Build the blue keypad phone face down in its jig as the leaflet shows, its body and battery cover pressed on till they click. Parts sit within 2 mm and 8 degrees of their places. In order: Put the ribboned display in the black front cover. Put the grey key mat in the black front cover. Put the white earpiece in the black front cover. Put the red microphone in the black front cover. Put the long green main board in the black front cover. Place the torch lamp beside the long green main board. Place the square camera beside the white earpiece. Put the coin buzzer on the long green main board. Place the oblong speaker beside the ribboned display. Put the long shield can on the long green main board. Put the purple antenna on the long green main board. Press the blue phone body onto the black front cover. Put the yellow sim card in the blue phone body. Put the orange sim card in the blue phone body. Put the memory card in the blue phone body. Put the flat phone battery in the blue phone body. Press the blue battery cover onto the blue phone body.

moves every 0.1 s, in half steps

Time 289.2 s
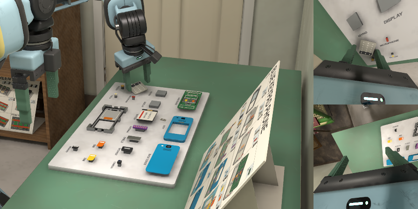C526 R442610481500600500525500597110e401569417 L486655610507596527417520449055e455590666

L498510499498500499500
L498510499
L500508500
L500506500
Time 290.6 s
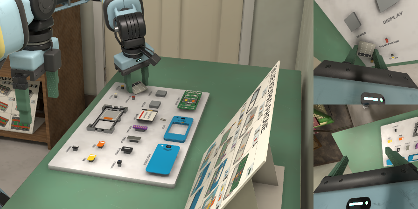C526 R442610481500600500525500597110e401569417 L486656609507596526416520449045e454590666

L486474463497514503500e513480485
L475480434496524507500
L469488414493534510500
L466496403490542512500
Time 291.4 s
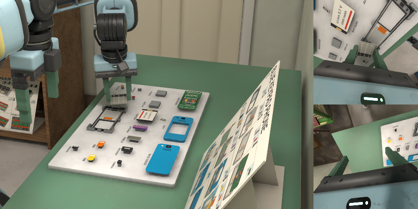C526 R442610481500600500525500597110e401569417 L472651575504599511400504498045e469586645

L468502411485538508500e528506441
L471506423488530507500e524508447
L476514439490522505500e518512453
L484520456493516502500e513510464
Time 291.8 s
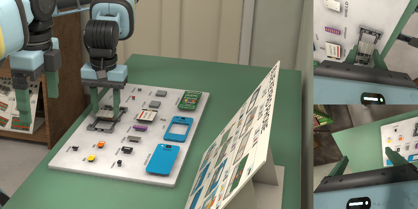C526 R442610481500600500525500597110e401569417 L466653558500600502402500522045e474587633

L492522477496508501500
L500520494
L501512502
hold
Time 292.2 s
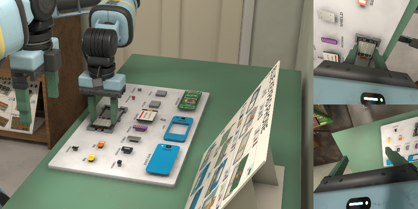C526 R442610481500600500525500597110e401569417 L465657555500600500403500525045e475589630

hold
hold
L500504500
L500506500
L500506500
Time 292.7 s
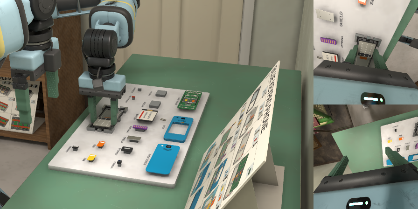C526 R442610481500600500525500597110e401569417 L465658555500600500403500525045e475590631

L500504500
hold
hold
L500502500500500500504
hold
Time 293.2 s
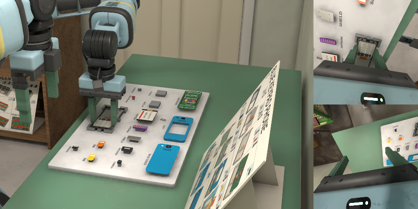C526 R442610481500600500525500597110e401569417 L465658555500600500403500525049e475590631

hold
hold
L498500499
L498496499
L500492500500500500504
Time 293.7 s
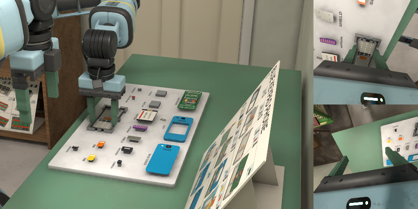C526 R442610481500600500525500597110e401569417 L465657555500600500403500525053e475590630

L502490501
L500492500
hold
hold
hold
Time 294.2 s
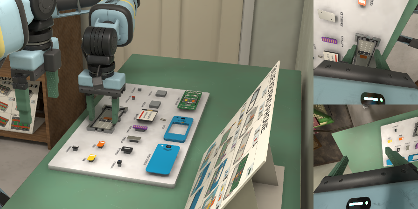C526 R442610481500600500525500597110e401569417 L465656555500600500403500525053e475589631

L506492502500508500500
L512482501500516500463
L526480505500530500500
L540486507500544500500
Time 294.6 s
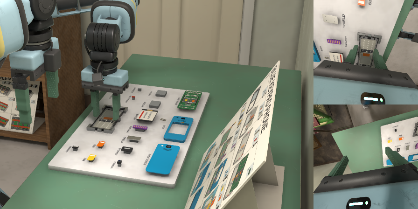C526 R442610481500600500525500597110e401569417 L467653556500600500407500538038e475588632

L549492510500554500500
L551496511500560500500
L547498510500564500500e497500510
L545500509500564500500e498500508
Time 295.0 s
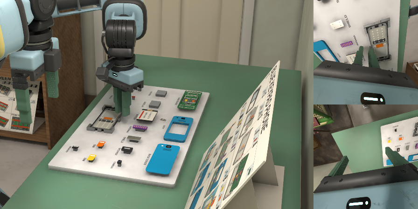C526 R442610481500600500525500597110e401569417 L478652558500600500433500574016e474589634

L543500510500564500500e498502508
L543500510500564500500e499504504
L543500509501564498500e500502500
L543500509501564498500
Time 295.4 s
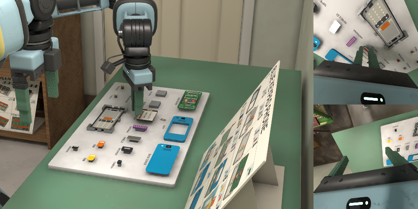C526 R442610482500600500525500597110e401569417 L488652560500600499475500597016e474589635

L545502509500562500500
L547502512500562500500
L545504511500558500500
L543506509500550500500
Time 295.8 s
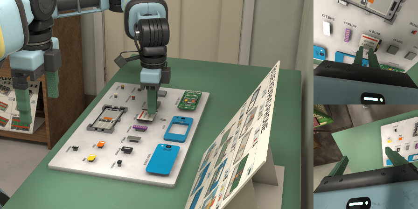C526 R442610481500600500525500597110e401569417 L498653562499600499521501598016e474591635

L536512506500542500500
L527518506501532498500
L516520503501520498500
L506518502
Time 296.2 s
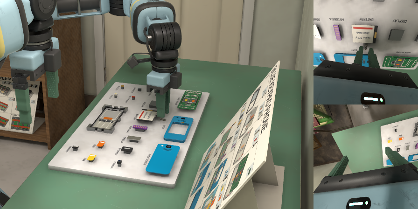C526 R442610481500600500525500597110e401569417 L504656563500600499544501590016e475594634

L500510500500502500500
hold
hold
L500504500500498500500
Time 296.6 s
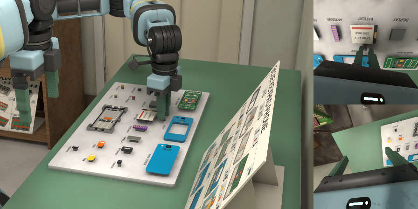C526 R442610481500600500525500597110e401569417 L504657563499600499545501589016e475594634

L501508498500496500500
L501510498
L500508500
hold
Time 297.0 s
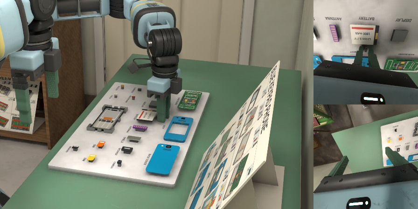C526 R442610481500600500525500597110e401569417 L504659563499600500543501590016e475595634

L500502500
L500500500500500500491
hold
L500500500
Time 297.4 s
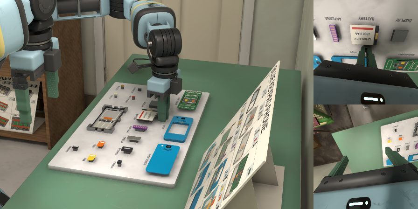C526 R442610481500600500525500597110e401569417 L504659563499600500543501590006e475595634

L500500500500500500497
hold
hold
L500490500500500500507
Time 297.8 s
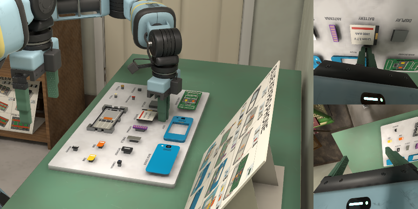C526 R442610481500600500525500597110e401569417 L504659563499600500543501590006e475595634

L498478501
L485468514500496500500e493476517
L472466531500490500500
L456476550500484500500
